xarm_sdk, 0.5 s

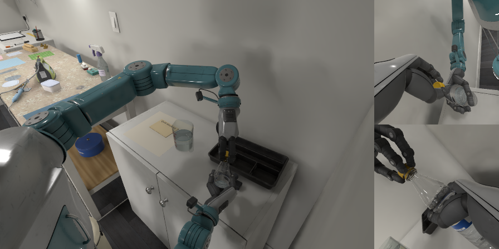R 525 282 109, -7 100 -1, 100 7 -1, 10, tips 16 33 122, 21 65 123, 4 51 122. L 532 259 215, -2 -15 -99, 2 99 -15, 16, tips 21 -30 123, 22 -58 124, 4 -64 125. Camera 426 -170 655, 0 80 -60, 100 -3 -3
right.set_servo_cartesian([524.7, 282.4, 109.1, -129.6, -89.1, 43.7])
right.set_gripper_position(87)
right.move_thumb(16.5, 33.3, 121.7)
right.move_index(21.3, 64.9, 123.1)
right.move_middle(4.2, 51.4, 122.2)
left.set_servo_cartesian([531.6, 259.2, 214.9, -171.2, -1.1, 178.5])
left.set_gripper_position(144)
left.move_thumb(21.5, -29.6, 123.4)
left.move_index(22.4, -58.2, 124.2)
left.move_middle(3.5, -63.7, 125.1)

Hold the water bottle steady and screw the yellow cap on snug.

right.set_servo_cartesian([522.1, 282.0, 105.4, -155.8, -89.5, 70.0])
right.set_gripper_position(3)
right.move_thumb(13.3, 47.7, 116.7)
right.move_index(20.8, 54.8, 120.2)
right.move_middle(4.5, 49.6, 121.7)
left.set_servo_cartesian([535.0, 259.5, 214.9, -171.6, 0.2, 170.1])
left.set_gripper_position(0)
left.move_thumb(7.7, -52.5, 114.1)
left.move_index(20.0, -41.9, 117.5)
left.move_middle(5.4, -51.9, 120.1)
